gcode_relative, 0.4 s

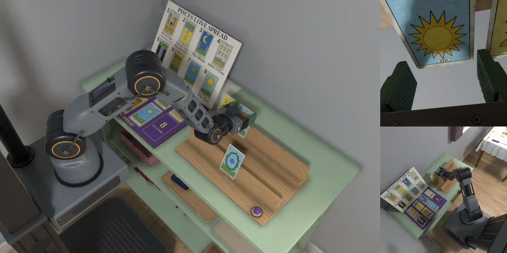R 612 -227 152, 98 0 -21, 0 100 -1, 74. Base. Camera -141 -736 1121, 45 47 -76, 72 -69 0

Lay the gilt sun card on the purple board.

G91 G1 X7.5 Y0.9 Z-9.1 A0.5 B4.1 C0.0 S73.8
